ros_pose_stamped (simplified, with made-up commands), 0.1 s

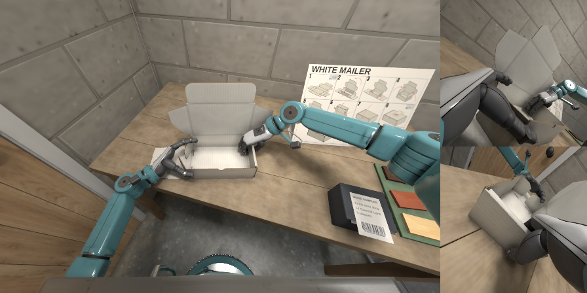R 530 -120 19, 8 0 -100, -1 100 0, 4, tips 16 39 122, 21 58 124, 4 58 124. L 470 94 69, 0 -100 -4, -98 1 -19, 96, tips 16 17 120, 22 -111 121, 10 -114 122. Base. Head 0 52. Camera 156 -1 521, 62 0 -78, 0 -100 0
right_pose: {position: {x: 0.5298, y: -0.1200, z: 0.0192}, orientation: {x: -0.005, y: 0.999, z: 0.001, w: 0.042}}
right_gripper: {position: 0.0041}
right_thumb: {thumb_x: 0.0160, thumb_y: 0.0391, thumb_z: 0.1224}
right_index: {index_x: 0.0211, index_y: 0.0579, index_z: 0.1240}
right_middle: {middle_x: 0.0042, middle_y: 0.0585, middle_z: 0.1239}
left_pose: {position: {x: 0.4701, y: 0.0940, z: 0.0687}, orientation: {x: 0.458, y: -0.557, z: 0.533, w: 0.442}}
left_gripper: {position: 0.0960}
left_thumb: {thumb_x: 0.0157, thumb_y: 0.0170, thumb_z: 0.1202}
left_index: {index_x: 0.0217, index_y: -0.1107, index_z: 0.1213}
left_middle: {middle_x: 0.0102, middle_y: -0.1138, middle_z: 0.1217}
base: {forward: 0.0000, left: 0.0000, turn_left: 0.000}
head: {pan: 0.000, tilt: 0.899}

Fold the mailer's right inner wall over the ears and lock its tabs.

right_pose: {position: {x: 0.5305, y: -0.1180, z: 0.0188}, orientation: {x: -0.006, y: 0.999, z: 0.001, w: 0.041}}
right_gripper: {position: 0.0000}
right_thumb: {thumb_x: 0.0181, thumb_y: 0.0611, thumb_z: 0.1124}
right_index: {index_x: 0.0201, index_y: 0.0449, index_z: 0.1190}
right_middle: {middle_x: 0.0042, middle_y: 0.0505, middle_z: 0.1209}
left_pose: {position: {x: 0.4711, y: 0.0960, z: 0.0698}, orientation: {x: 0.467, y: -0.547, z: 0.527, w: 0.454}}
left_thumb: {thumb_x: 0.0147, thumb_y: 0.0180, thumb_z: 0.1202}
left_index: {index_x: 0.0211, index_y: -0.1100, index_z: 0.1215}
left_middle: {middle_x: 0.0072, middle_y: -0.1118, middle_z: 0.1227}
base: {forward: -0.0001, left: 0.0001, turn_left: 0.000}
head: {pan: 0.002, tilt: 0.898}
